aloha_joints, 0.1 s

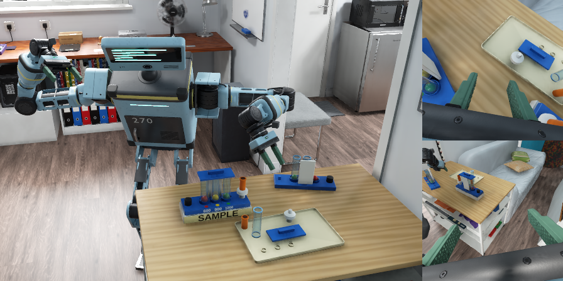R joints 66 76 39 132 -54 84 -3, 305 -296 423, 58 69 -42, 81 -53 25, 110. L joints 121 94 -83 128 -129 90 81, 443 546 157, 44 52 -73, 75 -66 -2, 50. Torso joints 334. Base. Camera 1865 409 975, -89 -7 -46, -9 100 1
[2.104, 1.640, -1.448, 2.242, -2.258, 1.563, 1.417, 0.45, 1.145, 1.320, 0.677, 2.302, -0.934, 1.473, -0.045, 1.00, 0.334, 0.000, 0.000, 0.000]

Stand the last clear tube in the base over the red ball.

[2.075, 1.533, -1.446, 2.116, -2.242, 1.439, 1.291, 0.45, 1.135, 1.299, 0.683, 2.312, -0.945, 1.484, -0.041, 1.00, 0.339, 0.000, 0.000, 0.000]
